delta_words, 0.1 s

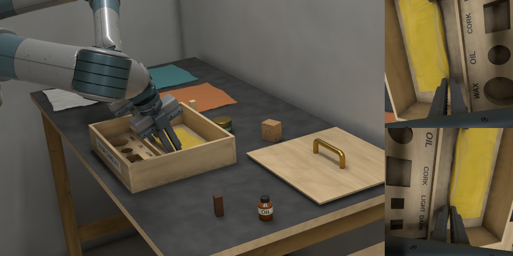R -96 712 1529, 34 93 16, 84 -37 40, 7. L -178 711 1697, 34 93 16, -84 37 -40, 7. Base. Camera 741, -3 38 92, 100 9 0

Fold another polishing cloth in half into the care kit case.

R up 1 open 9 L right 0 open 9 B500500500
